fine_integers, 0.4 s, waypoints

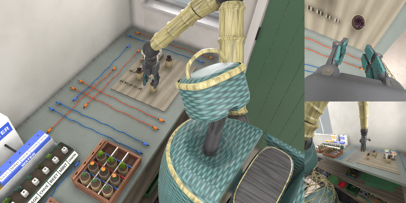R 602 -400 947, -1 1 -100, -96 -27 1, 50. Base. Camera -104 493 2060, 41 -53 -75, -78 -62 1
60225,-40012,94707,-25034,18966,252,4954,0,0,0

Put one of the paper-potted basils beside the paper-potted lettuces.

63045,-46316,94533,-23975,20361,111,4956,-1,0,3
